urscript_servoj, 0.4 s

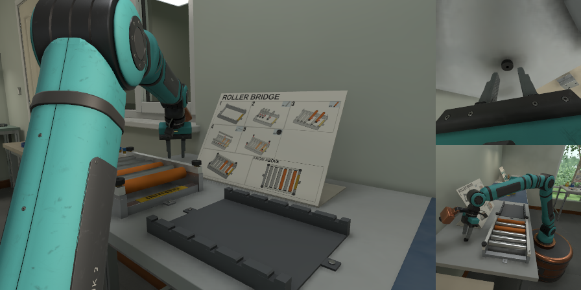R joints -21 22 79 4 59 -12, 886 332 46, 29 18 -94, -52 85 0, 38. Camera 14 -207 248, 91 39 -16, 39 -92 -1
servoj([-0.3663, 0.3813, 1.3851, 0.0760, 1.0243, -0.2116])
rq_move(168)

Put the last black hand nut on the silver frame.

servoj([-0.3668, 0.3992, 1.4144, 0.0809, 0.9797, -0.2252])
